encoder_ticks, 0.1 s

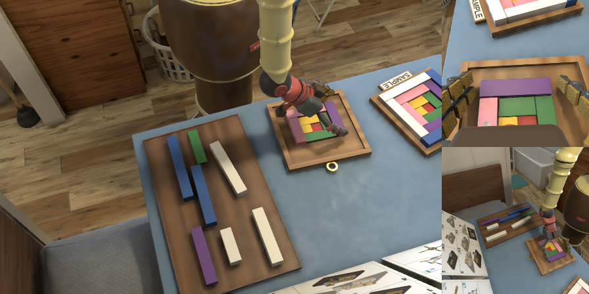R joints 21 38 37 99 -90 -44 9, 546 10 40, 32 62 -71, 89 -46 0, 130. Torso joints 401. Camera 966 -683 1046, -46 30 -84, 62 78 -6
2289,2479,2472,3169,1026,1542,2146,130,401

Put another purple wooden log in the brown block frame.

2292,2451,2458,3194,1004,1542,2171,90,401
